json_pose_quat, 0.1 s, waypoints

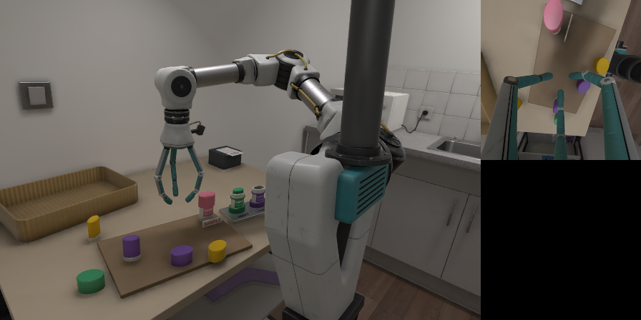R 450 -16 140, 0 -1 -100, -91 42 -1, 40, tips 0 -27 200, 23 13 200, -23 13 199. Camera -140 418 497, 62 -71 -32, -74 -67 6
{"arm": {"position": [0.450, -0.016, 0.140], "rotation": [0.002, 0.540, -0.842, 0.006], "gripper": 0.040, "thumb": [0.000, -0.027, 0.200], "index": [0.023, 0.013, 0.200], "middle": [-0.023, 0.013, 0.199]}}

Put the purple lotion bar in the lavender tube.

{"arm": {"position": [0.449, 0.059, 0.133], "rotation": [-0.002, 0.532, -0.847, 0.005], "thumb": [0.000, -0.026, 0.200], "middle": [-0.022, 0.013, 0.200]}}
